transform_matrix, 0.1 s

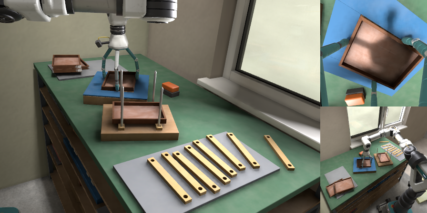R 381 -501 863, 4 -5 -100, 99 -13 4, 143, tips 0 -72 200, 70 41 200, -70 42 199. Base. Camera -722 -491 1290, 88 -16 -44, -14 -99 8
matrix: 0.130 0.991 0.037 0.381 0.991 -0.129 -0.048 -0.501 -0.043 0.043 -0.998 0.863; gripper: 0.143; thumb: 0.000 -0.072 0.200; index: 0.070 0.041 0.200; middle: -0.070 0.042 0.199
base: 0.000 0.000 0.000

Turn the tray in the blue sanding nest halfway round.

matrix: 0.131 0.991 0.040 0.378 0.991 -0.129 -0.048 -0.497 -0.043 0.046 -0.998 0.862; gripper: 0.128; thumb: 0.000 -0.068 0.201; index: 0.044 0.034 0.202; middle: -0.045 0.035 0.202
